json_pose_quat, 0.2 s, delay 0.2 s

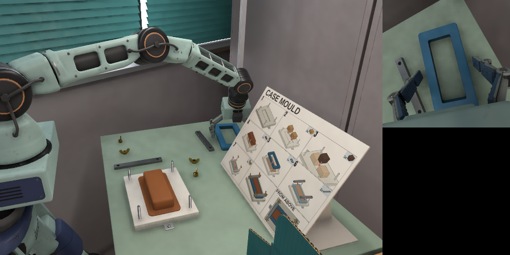R 707 306 18, 9 43 -90, 98 -21 0, 127. Base. Camera 218 -709 568, 28 86 -42, 95 -31 -1
{"arm": {"position": [0.707, 0.306, 0.018], "rotation": [0.140, -0.759, -0.612, -0.174], "gripper": 0.127}, "base": [0.000, 0.000, 0.000]}

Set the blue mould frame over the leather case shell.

{"arm": {"position": [0.707, 0.307, 0.018], "gripper": 0.088}}
